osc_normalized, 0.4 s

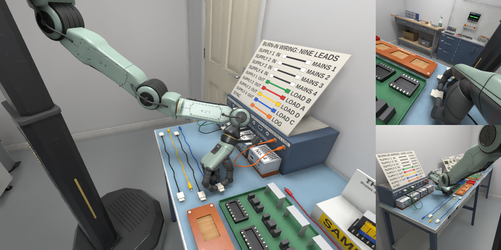R 184 -625 7, -18 -30 -94, -86 52 -1, 6, tips 21 39 128, 28 75 130, 8 53 80, -14 50 71. Base. Camera -209 -826 547, 64 55 -53, 63 -77 -4

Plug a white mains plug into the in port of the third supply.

[0.145, 0.056, 0.242, 0.008, 0.005, 0.307, 1.00, -0.001, -0.025, 0.012, -0.005, 0.019, 0.014, 0.000, 0.007, -0.017, 0.000, 0.006, -0.018, 0.000, 0.000, 0.000]
